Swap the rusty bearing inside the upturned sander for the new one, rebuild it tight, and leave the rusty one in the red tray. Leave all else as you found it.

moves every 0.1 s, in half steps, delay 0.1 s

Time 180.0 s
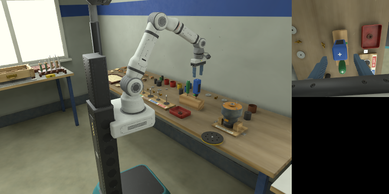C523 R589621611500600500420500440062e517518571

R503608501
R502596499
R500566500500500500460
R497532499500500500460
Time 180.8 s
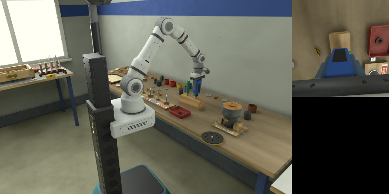C523 R589643611500600500420500440042e526525576

R500498500500500500490
R500498500500500500490
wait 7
R500496500
hold
hold
hold
R499476498
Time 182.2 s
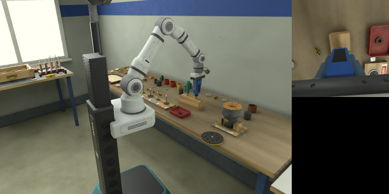C523 R589643611500600500420499440042e526525576

R499448498
R499412498
R498384501
R498366501
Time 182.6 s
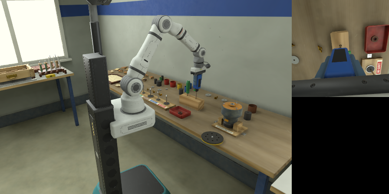C523 R589626611500600500420500440042e519520572

R499364498
R502368495500498500500
R510376486500492500500
R530408464500478500500
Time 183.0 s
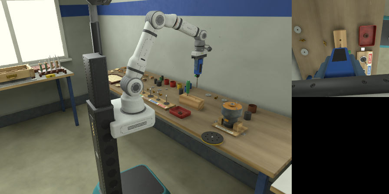C523 R590598610500600500422500438042e511515567

R552446439500464500500
R572484417500452500500
R583508405499444498500
R586520401499440498500
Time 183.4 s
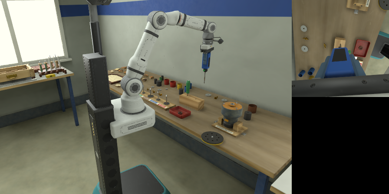C523 R604593594500600500447500415042e517517562

R588522401499440498500
R584532402499442498500
R577548407499446498500
R557580427499460498500
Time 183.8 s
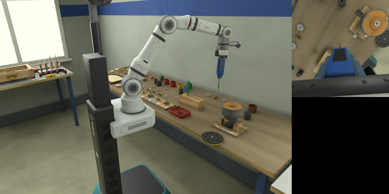C523 R621600573500600501487501401042e531524557

R534608447497476499500
R514622467
R503618480500496500500
R500594487
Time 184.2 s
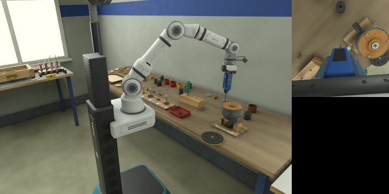C523 R626625564500600500498500400042e540530554

R499562492
R499528496
hold
R498498501
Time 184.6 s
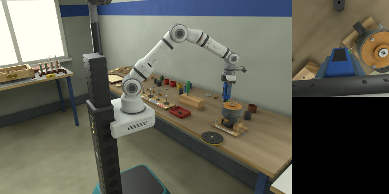C523 R626634563500600500498500400042e542533554

hold
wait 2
R499494485
R498492471
R499494467
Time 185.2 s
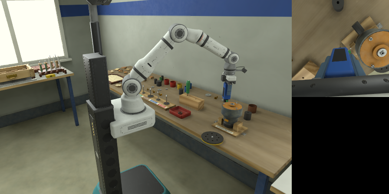C523 R626633560500600500498500400042e542532553

R499496473
R500496477
R500496481
R500496487
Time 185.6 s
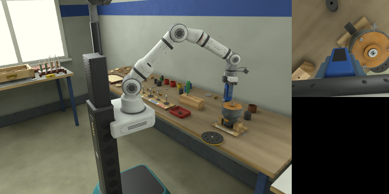C523 R626633555500600501498501400042e542532550

hold
hold
R498492513
R499480526
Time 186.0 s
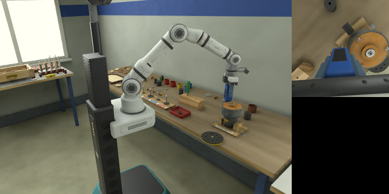C523 R626632555500600500498500400042e542532550

R499448522
R498414507
R497386499
R499374498
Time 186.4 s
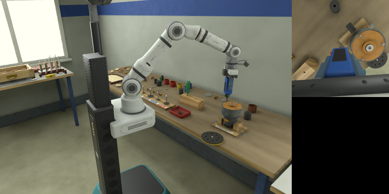C523 R626616558500600500498500400042e537528551

R501378497
R505394490
R518428466
R531464444
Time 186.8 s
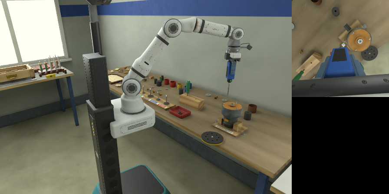C523 R627594555500600500498500400042e535526550

R541492430
R541506430
R527522452
R512532479
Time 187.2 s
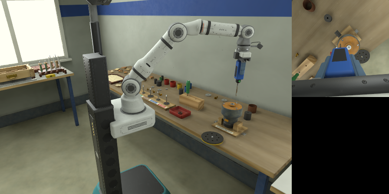C523 R635596541500600501498501400042e542532544

R501522497
R498504501
hold
hold
R501512502
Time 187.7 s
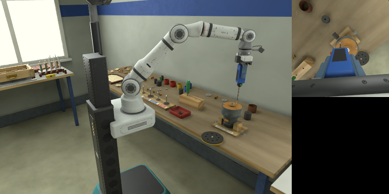C523 R635599541500600500498500400042e542532544

R501528502
R501534502
R500528500
R500514500
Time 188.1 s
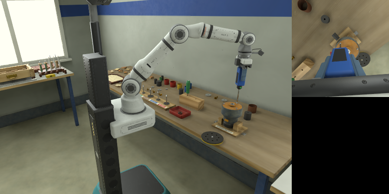C523 R636604541500600500498500400042e543533544

hold
R502514499
hold
hold
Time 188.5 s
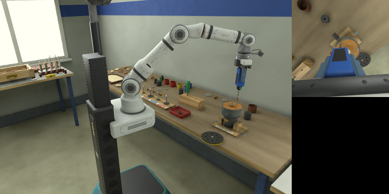C523 R635604541500600500498500400042e543533544

hold
R502516499
hold
hold
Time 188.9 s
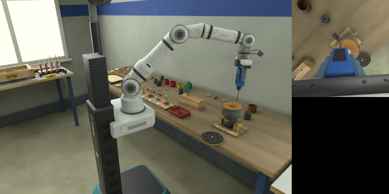C523 R635604541500600500498500400042e543533544

hold
hold
R502516499
hold
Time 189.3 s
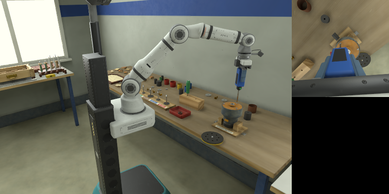C523 R635604541500600500498500400042e543533544

hold
hold
R502516499
hold
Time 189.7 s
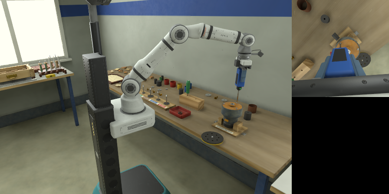C523 R635604541500600500498500400042e543533544

hold
R502516499
hold
hold
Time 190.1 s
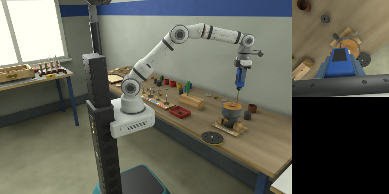C523 R635605541500600500498500400042e543533544

R502516499
hold
hold
R502516499
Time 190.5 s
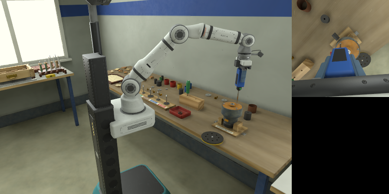C523 R635605541500600500498500400042e543533544

hold
hold
hold
hold
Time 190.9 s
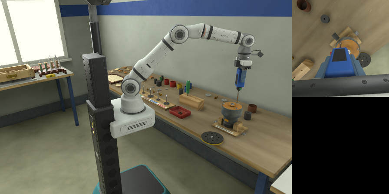C523 R635605541500600500498500400042e543533544

hold
R502514499
R502516499
hold
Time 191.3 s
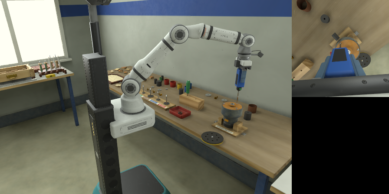C523 R635605541500600500499500400042e543533544

hold
hold
hold
hold
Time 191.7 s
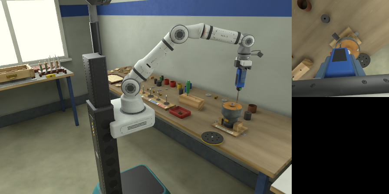C523 R635605541501600500500500400042e543533544

R502496499498498501500
R499478498498492501500
R497460491
R488454479
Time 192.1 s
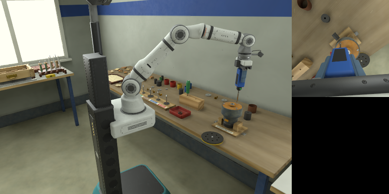C523 R636603541500600500504500400042e542532544

R478472450500504500500
R469492426500506500500
R467500420502506499500
R471502432500506500500
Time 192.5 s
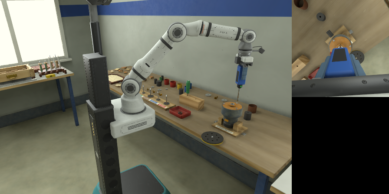C523 R631598529500600500501500400042e537528539

R483516459
R493530486
R499532498
R500526500
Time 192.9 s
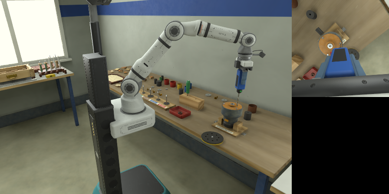C523 R627603522500600500499500400042e537528537

R500514500
hold
R502514499
hold
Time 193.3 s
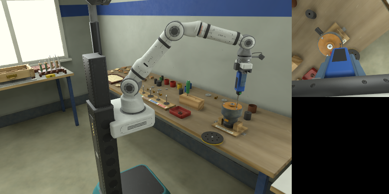C523 R627604522500600500499500400042e537528536

hold
R502514499
R502516499
hold
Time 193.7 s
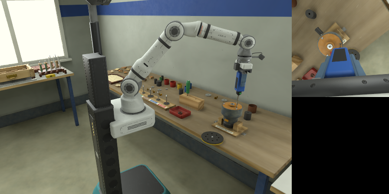C523 R627604522500600500499500400042e537528536

R502516499
hold
R502516499
hold
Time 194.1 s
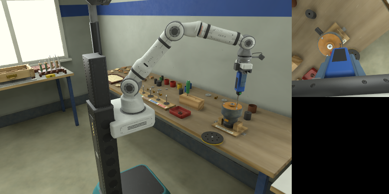C523 R627604522500600500499500400042e537528536

hold
R502516499
hold
hold
